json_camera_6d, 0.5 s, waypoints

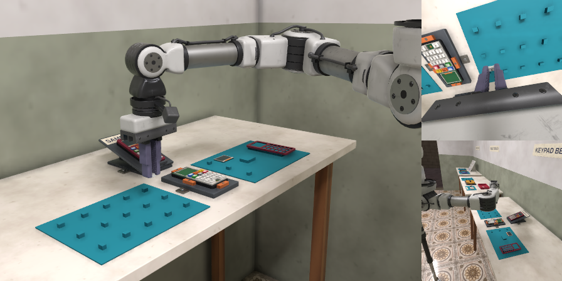R -123 60 907, 0 96 29, -64 23 -74, 12. Base. Camera 386, -1 -96 -29
{"arm": {"position": [-0.123, 0.060, 0.907], "rotation": [0.770, 0.182, -0.611, -0.638, 0.227, -0.736], "gripper": 0.012}, "base": [0.000, 0.000, 0.000]}

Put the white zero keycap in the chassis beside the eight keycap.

{"arm": {"position": [-0.007, 0.051, 0.953], "rotation": [0.771, 0.177, -0.612, -0.637, 0.229, -0.736], "gripper": 0.010}, "base": [0.000, 0.000, 0.000]}
